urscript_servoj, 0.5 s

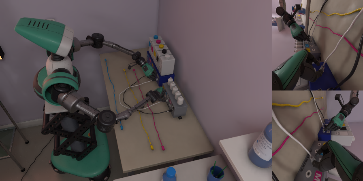R joints 73 47 -76 79 98 -33 -85, 661 -167 67, 68 -2 -73, 2 100 -1, 8, tips 16 30 124, 15 61 126, 7 45 63, -11 42 56, -22 42 51. L joints 81 34 -88 75 93 -30 -73, 664 60 64, 66 -1 -75, 3 100 1, 7, tips 17 -31 124, 16 -62 125, 7 -45 63, -10 -42 56, -22 -42 51. Torso joints 277. Base. Camera 238 -1101 1138, 17 69 -70, 97 -24 -1
servoj([1.2718, 0.8135, -1.3307, 1.3848, 1.7020, -0.5817, -1.4856]) # right
rq_move(234) # right
set_thumb([0.016, 0.030, 0.124]) # right
set_index([0.015, 0.061, 0.126]) # right
set_middle([0.007, 0.045, 0.063]) # right
set_ring([-0.011, 0.042, 0.056]) # right
set_little([-0.022, 0.042, 0.051]) # right
servoj([1.4109, 0.5946, -1.5274, 1.3152, 1.6260, -0.5178, -1.2765]) # left
rq_move(236) # left
set_thumb([0.017, -0.031, 0.124]) # left
set_index([0.016, -0.062, 0.125]) # left
set_middle([0.007, -0.045, 0.063]) # left
set_ring([-0.010, -0.042, 0.056]) # left
set_little([-0.022, -0.042, 0.051]) # left
set_torso([0.277])
set_base([0.000, 0.000, 0.0000])

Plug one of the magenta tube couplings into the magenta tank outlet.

servoj([1.3403, 1.0009, -1.3693, 1.6445, 1.3953, -0.5647, -1.0209]) # right
rq_move(212) # right
set_thumb([0.015, 0.025, 0.125]) # right
set_index([0.015, 0.068, 0.125]) # right
set_middle([0.006, 0.044, 0.073]) # right
set_ring([-0.010, 0.040, 0.063]) # right
set_little([-0.021, 0.039, 0.059]) # right
servoj([1.5188, 0.7448, -1.5907, 1.6029, 1.1864, -0.5625, -0.6541]) # left
rq_move(212) # left
set_thumb([0.015, -0.025, 0.125]) # left
set_index([0.015, -0.068, 0.126]) # left
set_middle([0.006, -0.044, 0.071]) # left
set_ring([-0.010, -0.040, 0.063]) # left
set_little([-0.022, -0.040, 0.057]) # left
set_base([0.000, 0.000, 0.0002])
